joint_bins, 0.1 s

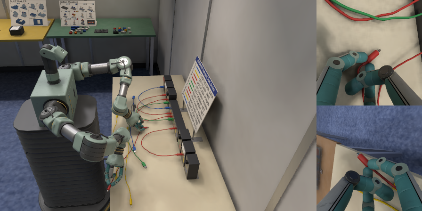R joints 113 54 -139 128 -141 127 138, 309 -439 46, -26 -64 -73, 27 68 -69, 14, tips 0 29 102, 8 1 144, -9 2 144. L joints 102 2 -122 113 -153 95 104, 504 -2 16, 61 11 -79, 77 14 62, 21, tips 0 -28 102, 12 -5 146, -12 -6 146. Torso joints 295. Base. Camera 403 -1233 1127, 12 79 -60, 99 -13 4

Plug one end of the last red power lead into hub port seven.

128 128 128 128 128 128 128 0 128 128 128 128 128 128 128 128 128 128 128 128 128 128 128 128 58 128 128 128 130 126 128 127 125 129 128 128 128 128
